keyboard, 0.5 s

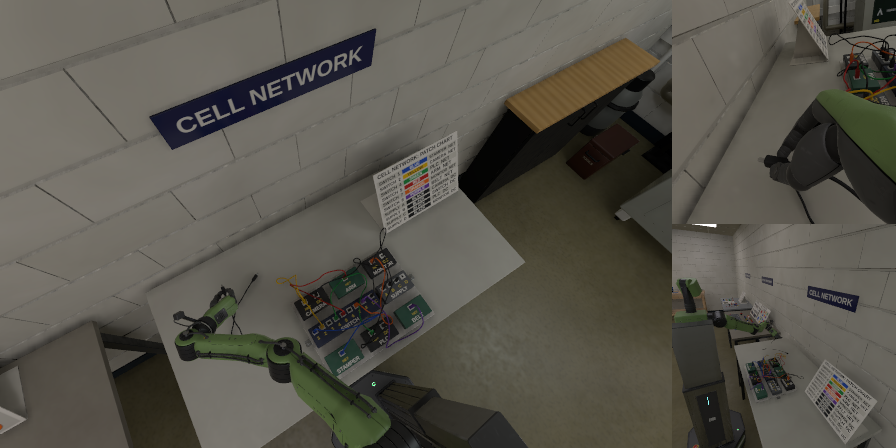R -363 1099 246, -30 72 63, 90 0 43, 0, tips 16 37 124, 16 60 125, 7 44 65, -10 42 58. Base. Camera 2116, 2 91 42, 100 -2 0

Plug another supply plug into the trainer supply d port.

> r51 w1 x1
